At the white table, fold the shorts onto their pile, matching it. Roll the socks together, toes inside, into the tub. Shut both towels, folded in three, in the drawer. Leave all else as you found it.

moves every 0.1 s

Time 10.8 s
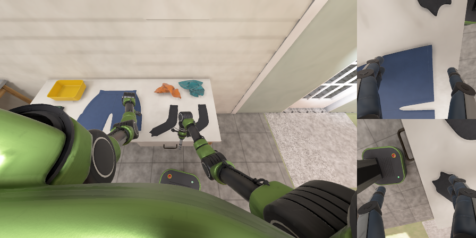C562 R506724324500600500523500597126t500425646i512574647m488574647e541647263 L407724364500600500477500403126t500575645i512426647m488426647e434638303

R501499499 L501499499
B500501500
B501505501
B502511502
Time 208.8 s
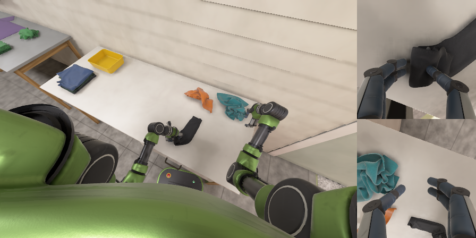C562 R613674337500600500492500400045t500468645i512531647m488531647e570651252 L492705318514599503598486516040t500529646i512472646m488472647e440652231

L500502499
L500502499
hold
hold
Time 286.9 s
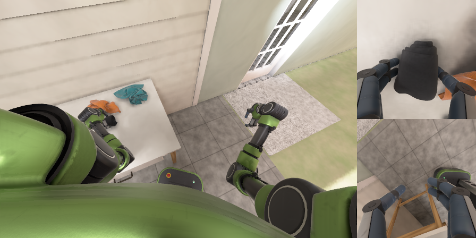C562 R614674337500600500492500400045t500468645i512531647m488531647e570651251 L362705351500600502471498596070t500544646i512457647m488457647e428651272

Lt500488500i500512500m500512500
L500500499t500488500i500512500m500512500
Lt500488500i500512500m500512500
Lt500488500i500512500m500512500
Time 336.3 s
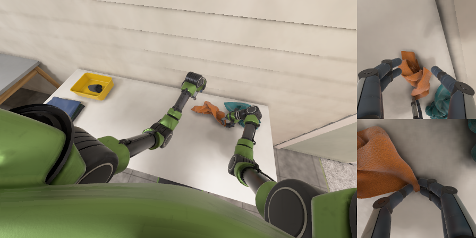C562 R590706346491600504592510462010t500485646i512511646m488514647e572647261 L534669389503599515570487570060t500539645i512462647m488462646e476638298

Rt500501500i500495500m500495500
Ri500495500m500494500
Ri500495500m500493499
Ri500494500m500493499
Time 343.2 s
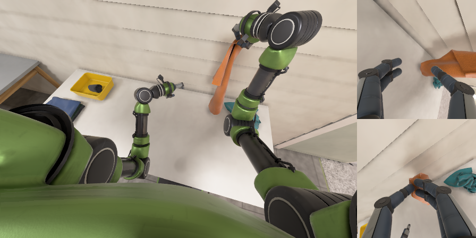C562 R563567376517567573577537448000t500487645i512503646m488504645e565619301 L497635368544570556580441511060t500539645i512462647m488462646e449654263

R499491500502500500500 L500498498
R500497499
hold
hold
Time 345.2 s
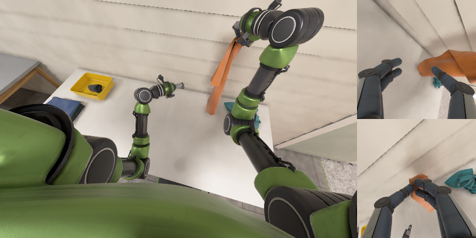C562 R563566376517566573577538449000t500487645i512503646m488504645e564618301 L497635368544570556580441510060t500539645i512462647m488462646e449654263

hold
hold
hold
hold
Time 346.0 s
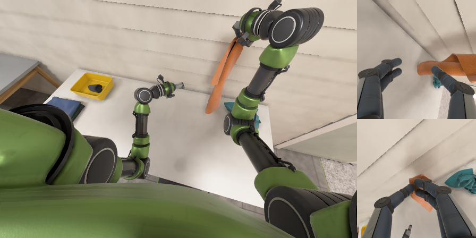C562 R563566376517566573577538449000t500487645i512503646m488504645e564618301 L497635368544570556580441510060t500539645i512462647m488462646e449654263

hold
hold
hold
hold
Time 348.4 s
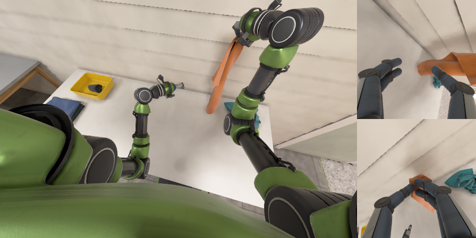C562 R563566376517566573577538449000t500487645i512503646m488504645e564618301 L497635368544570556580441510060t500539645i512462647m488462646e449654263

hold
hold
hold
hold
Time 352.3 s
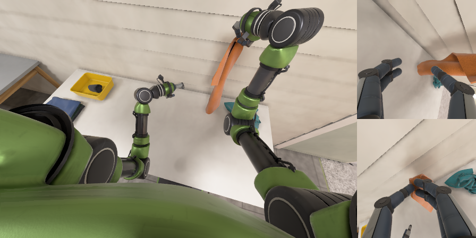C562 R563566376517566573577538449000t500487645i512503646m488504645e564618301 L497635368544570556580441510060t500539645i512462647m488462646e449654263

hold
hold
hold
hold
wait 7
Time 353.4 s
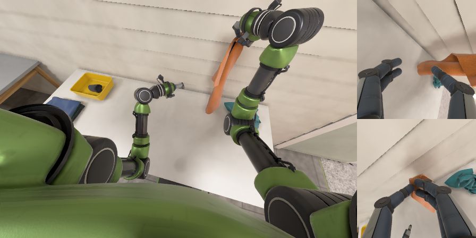C562 R563566376517566573577538449000t500487645i512503646m488504645e564618301 L497635368544570556580441510060t500539645i512462647m488462646e449654263

hold
hold
hold
hold
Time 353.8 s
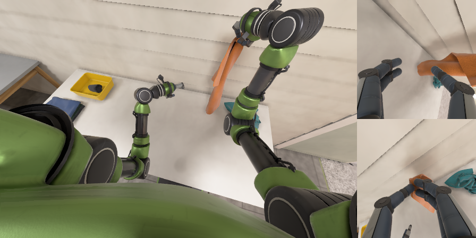C562 R563566376517566573577538449000t500487645i512503646m488504645e564618301 L497635368544570556580441510060t500539645i512462647m488462646e449654263

hold
hold
hold
hold
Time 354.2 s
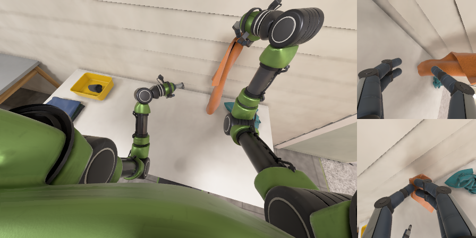C562 R563566376517566573577538449000t500487645i512503646m488504645e564618301 L497635368544570556580441510060t500539645i512462647m488462646e449654263

hold
hold
hold
hold
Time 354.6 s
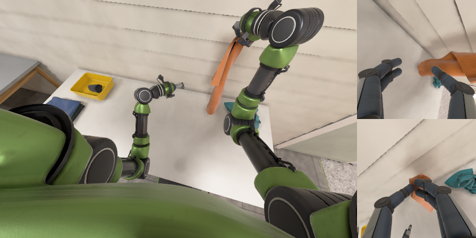C562 R563566376517566573577538449000t500487645i512503646m488504645e564618301 L497635368544570556580441510060t500539645i512462647m488462646e449654263

hold
hold
hold
hold
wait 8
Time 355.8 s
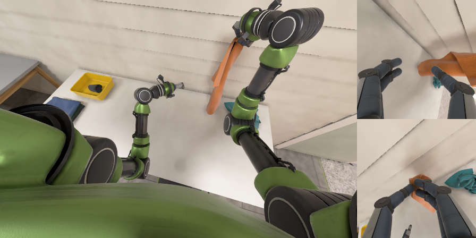C562 R563566376517566573577538449000t500487645i512503646m488504645e564618301 L497635368544570556580441510060t500539645i512462647m488462646e449654263

hold
hold
Lt500499500i500501500m500501500
L502497496503503500500t500498500
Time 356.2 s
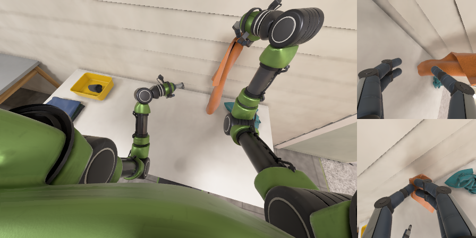C562 R563566376517566573577538449000t500487645i512503646m488504645e564618301 L497635368544570556580441510060t500539645i512462647m488462646e449654263

L505493493505505501500t500493499i500505499m500505499
L509489490509509502500t500499500i500501500m500501500
L512485487512512504500t500493499i500506499m500506499
R500499498 L514484486514514504500t500499500i500502500m500502500
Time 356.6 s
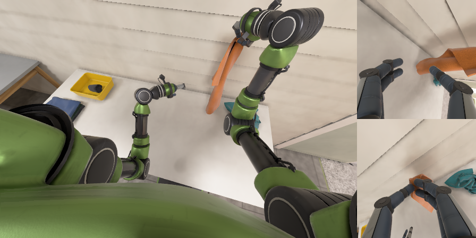C562 R563566376517566573577538449000t500487645i512503646m488504645e564618301 L500632365548566558582442498053t500535645i512465646m488465646e449654262

L515483486515514504500t500494500i500504500m500504500
L516484488515514504500t500501501i500500501m500500501
L516484488515515504500
L517485489515515504500
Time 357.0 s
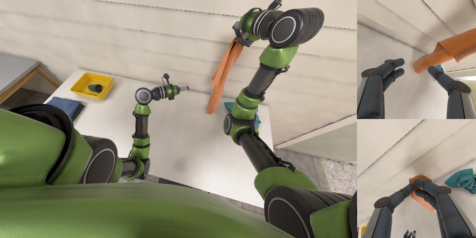C562 R563566376517566573577538449000t500487645i512503646m488504645e564618301 L505627361554558561582449475049t500533646i512467647m488467647e449654263

L517486490515515504500
L517488491515515504500
L517489492515514504500
L518490493515514504500
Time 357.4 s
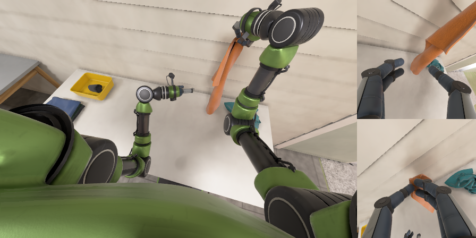C562 R563566376517566573577538449000t500487645i512503646m488504645e564618301 L511623358562550560578459453050t500534646i512467647m488467647e450654265

L520490493515514504500
L524490494516514504500
L529489495516513504500
L532490496516513504500
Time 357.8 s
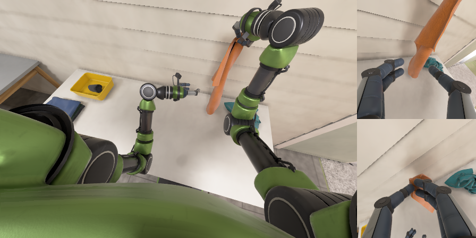C562 R563566376517566573577538449000t500487645i512503646m488504645e564618301 L517620357568544559572471437050t500534646i512467647m488467647e452653269

L534490498517513504500
L535492500517513504500
L535493503517512504500
L531495504514510504500
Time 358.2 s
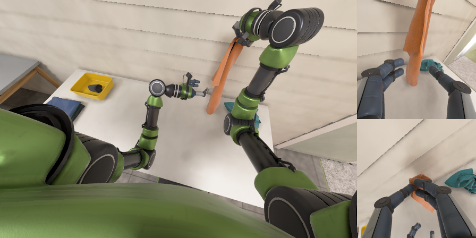C562 R563566376517566573577538449000t500487645i512503646m488504645e564618301 L529617357575536556563488423050t500534646i512467647m488467647e455652275

L525497504511508503500
L515498502
hold
hold
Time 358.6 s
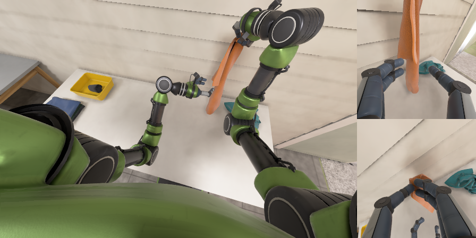C562 R563566376517566573577538449000t500487645i512503646m488504645e564618301 L537616358579532553556500417050t500534646i512467647m488467647e458650279

hold
hold
hold
L503500501
L506501503
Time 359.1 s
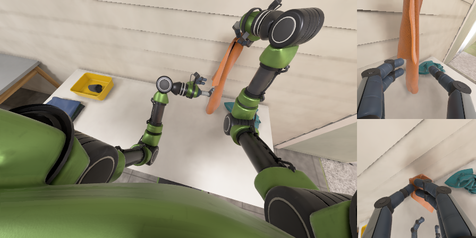C562 R563566376517566573577538449000t500487645i512503646m488504645e564618301 L538616358579532553556500417050t500534646i512467647m488467647e458650279

L510503506
L513505508
L515506510
L516506511
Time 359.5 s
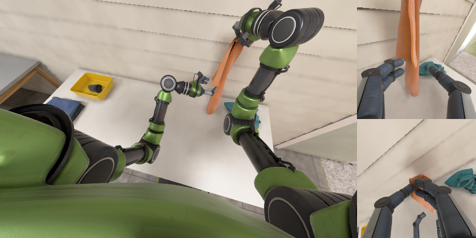C562 R563566376517566573577538449000t500487645i512503646m488504645e564618301 L542618362579532553556499417050t500534646i512467647m488467647e460649281

L517505511501500500500
L516505510
L513504509
L510503507
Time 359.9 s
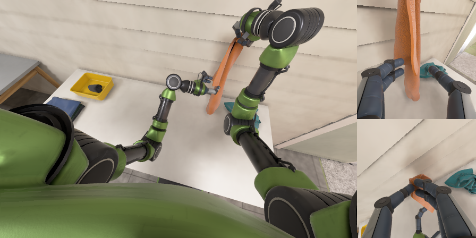C562 R563566376517566573577538449000t500487645i512503646m488504645e564618301 L547619365579531553556500417050t500534646i512467647m488467647e462648284

L506501503
hold
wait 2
Lt500495500i500505500m500504500
L500498499i500506500m500505500
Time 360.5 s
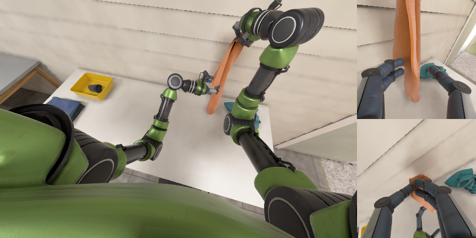C562 R563566375517566573577538449000t500487645i512503646m488504645e564618301 L549620366579531553556500417049t500533646i512467647m488467647e463648285

Lt500494500m500505500
L500497499t500494500i500506500m500505500
L499497499t500494500i500506500m500505500
L499497499t500494500i500506500m500505500
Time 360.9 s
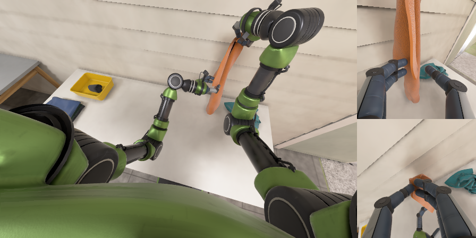C562 R563566375517566573577538449000t500487645i512503646m488504645e564618301 L549619366579531553556500417034t500525646i512475647m488474647e463648285

L499497499t500494500i500506500m500505500
Lt500494500i500506500m500505500
Lt500494500i500506500m500505500
Lt500494500i500506500m500505500
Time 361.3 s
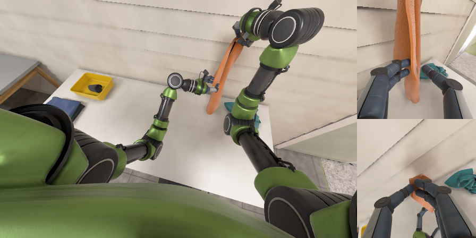C562 R563566375517566573577538449000t500487645i512503646m488504645e564618301 L548619366579531553556500417021t500518646i512481647m488479647e463647285

Lt500494500i500506500m500505500
Lt500494500i500506500m500505500
Lt500494500i500506500m500505500
Lt500494500i500506500m500505500
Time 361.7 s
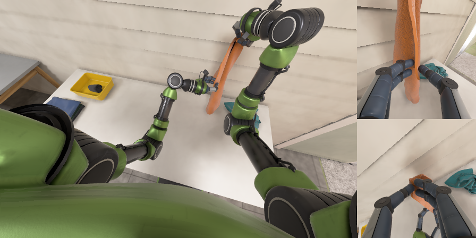C562 R563566375517566573577538449000t500487645i512503646m488504645e564618301 L548619366579531553556500417008t500511646i512488647m488485647e463647285

Lt500494500i500506500m500505500
Lt500494500i500507500m500505500
Lt500494499i500507499m500506499
Lt500495499i500509499m500506500
Lt500497498i500505498m500507499
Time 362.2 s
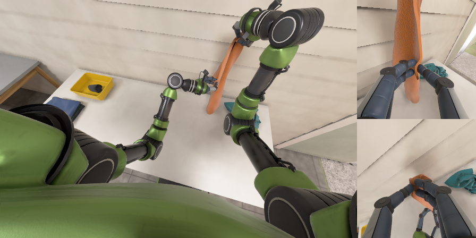C562 R563566375517566573577538449000t500488645i512503646m488504645e564618301 L549619366579531553556500417001t500508647i512492649m488489647e463647285

Lm500507499
Lm500508499
Lm500508499
Lt500493497i500506497m500505497
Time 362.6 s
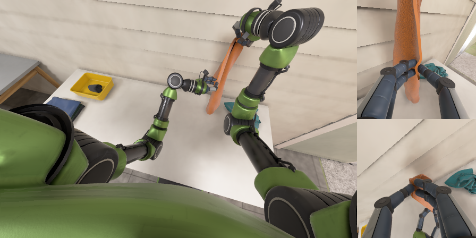C562 R563566375517566573577538449000t500487645i512503646m488504645e564618301 L548619366579531553556500417000t500510647i512493648m488493649e463647285

Lt500486494i500512495m500510495
Lt500480490i500516492m500514492
Lt500479489i500518492m500516492
hold
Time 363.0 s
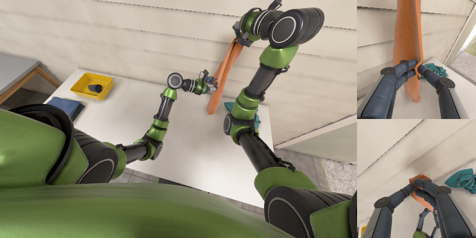C562 R563566375517566573577538449000t500488645i512503646m488504645e564618301 L549619366579531553556500417000t500509646i512494648m488493648e463647285

hold
hold
hold
hold
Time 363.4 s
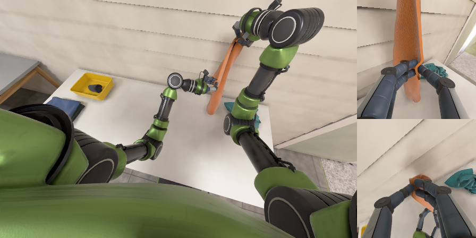C562 R563566375517566573577538449000t500488645i512503646m488504645e564618301 L548619366579531553556500417000t500508646i512494648m488493648e463647285

hold
hold
hold
R497500499 L494498500499498500500
R493500500500499499500 L487497502498496500500
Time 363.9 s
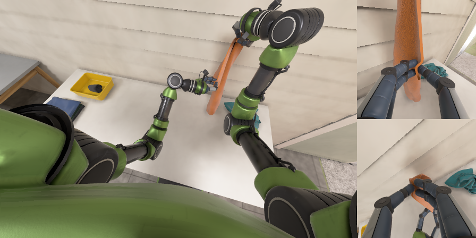C562 R563566376517566573577538449000t500488645i512503646m488504645e564618301 L548618366578532554557500418000t500508646i512494648m488493648e463648285

R489501501499499498500 L478495504497493500500
R485501501499498497500 L471493506495491500500
R483502502499498497500 L467490508495489500500
R483502502500497497500 L466489509495489501500
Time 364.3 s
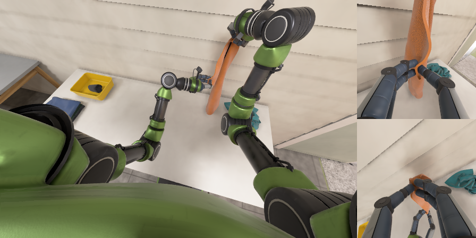C562 R558567377517566573579535450000t500487645i512503646m488504645e561618302 L538616369572535560565496424000t500508646i512494648m488493648e461648284

R484503502 L466488509495489501500
R484503502500498498500 L467487509495489501500
R485502502500498498500 L467486509495489500500
R484502502499497497500 L468485510495489500500
